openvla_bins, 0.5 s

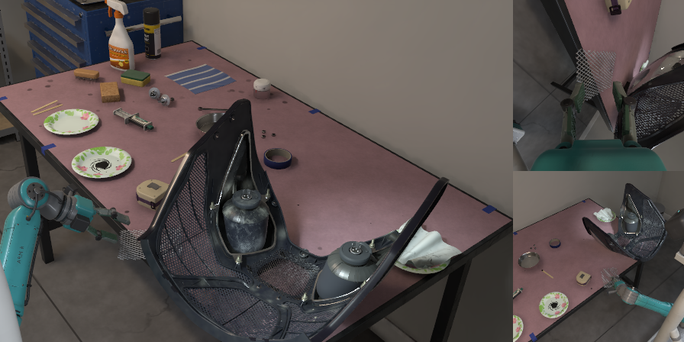R -342 142 1551, 74 37 56, 58 -77 -26, 48. Camera 1035, 4 -84 -55

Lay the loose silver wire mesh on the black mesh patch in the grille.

121 151 142 130 150 140 128
